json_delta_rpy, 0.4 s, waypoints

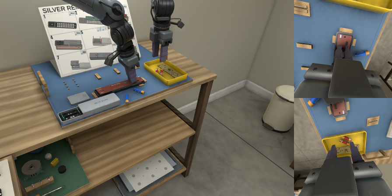R 268 -185 114, 1 0 -100, 100 0 1, 45. L 274 -51 39, -1 -20 -98, -100 1 1, 11. Base. Camera -412 356 530, 65 -47 -60, -56 -83 4

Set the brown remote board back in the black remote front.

{"right": {"position": {"x": 0.2, "y": -0.3, "z": 0.1}, "rotation": {"roll": -0.1, "pitch": 0.0, "yaw": 0.0}}, "left": {"position": {"x": 0.1, "y": 0.6, "z": -4.4}, "grip": 0.09}}
